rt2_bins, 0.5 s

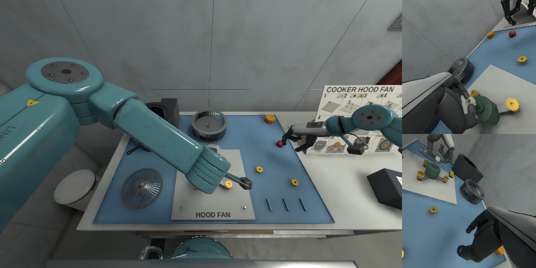R 471 -358 903, 0 0 -100, 63 78 0, 19, tips 15 23 124, 16 71 125, 6 43 74. L 378 -38 904, 0 0 -100, -100 10 0, 6, tips 18 -32 106, 18 -61 108, 6 -44 63. Base. Head 0 49. Camera 157 0 1333, 66 0 -75, 0 -100 0

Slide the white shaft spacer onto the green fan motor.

0 128 128 128 128 128 128 204 128 128 128 128 128 128 128 128 128 128 128 118 128 128 128 255 128 128 128 128 128 128 128 128 128 128 128 128 128 128
